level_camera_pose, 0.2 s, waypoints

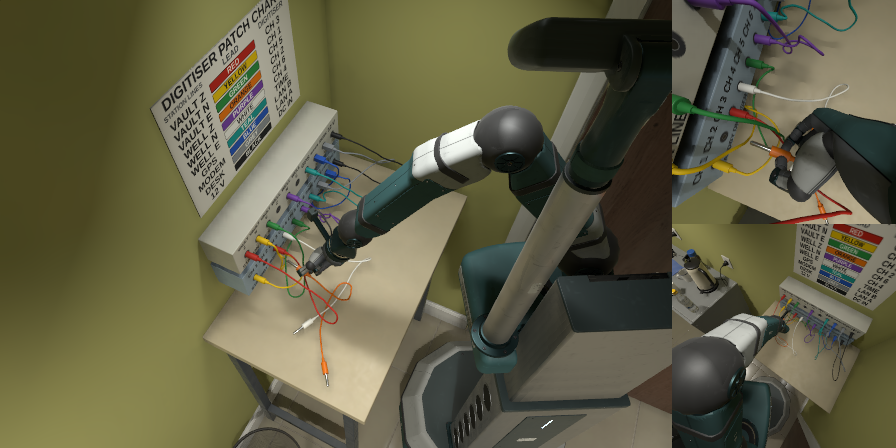R -122 1009 557, -77 55 -33, 33 78 53, 1, tips 18 34 106, 19 56 108, 6 45 63. Base. Camera 2004, -3 82 57, 100 4 0
R470752389423555467533578553001t500500500i500500500m500500500 B500500500

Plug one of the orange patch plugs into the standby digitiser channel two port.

R465753392428560466537575555000t502518489i503485491m500500501
